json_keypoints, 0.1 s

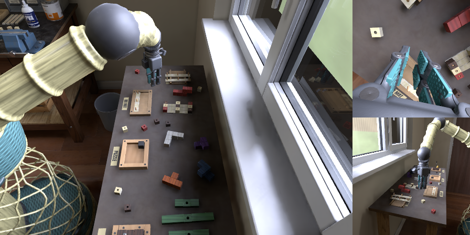R 781 20 81, 0 1 -100, 4 -100 -1, 19. Base. Camera 400 -803 779, 36 58 -73, 86 -52 1
{"arm": {"points": [780.7, 18.7, 201.0, 780.0, 39.2, 81.2, 781.5, 0.2, 80.8]}, "base": [0.0, 0.0, 0.000]}

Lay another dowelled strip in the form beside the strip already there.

{"arm": {"points": [809.3, 28.5, 200.7, 805.4, 48.7, 80.9, 812.9, 10.4, 80.6]}}
